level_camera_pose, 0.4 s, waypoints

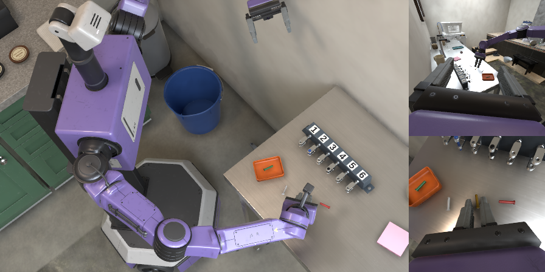R 67 1686 647, 21 74 64, 95 0 -32, 18. L 0 1410 1079, 16 7 -99, -97 18 -14, 94. Camera 2558, -13 88 46, 99 14 0
R517921412521574564595500468018 L500853520516507401403518486094

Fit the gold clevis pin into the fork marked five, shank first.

R517923412521574564595500468018
